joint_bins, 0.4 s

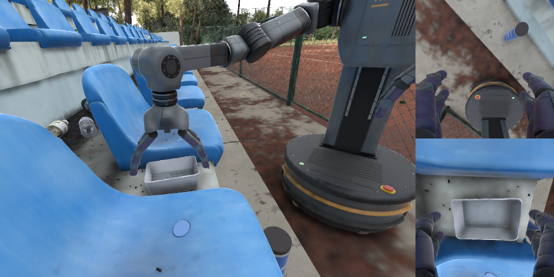R joints 67 28 -38 30 -137 87 34, 813 -402 535, 5 -5 -100, -75 66 -7, 151, tips 22 -96 171, 22 97 170, -22 97 170, -22 -97 170. L joints 82 48 -78 104 -94 97 -34, 536 108 687, 0 0 -100, 0 -100 0, 151, tips 22 88 176, 22 -88 176, -22 -88 176, -22 88 176. Torso joints 318. Camera 1094 -30 843, -69 -56 -46, -61 79 -5

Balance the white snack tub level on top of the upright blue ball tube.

127 121 127 111 127 114 123 255 128 126 127 128 127 128 128 127 128 128 129 128 128 128 128 128 128 128 128 255 128 128 128 128 128 128 128 128 128 128 128 128 128
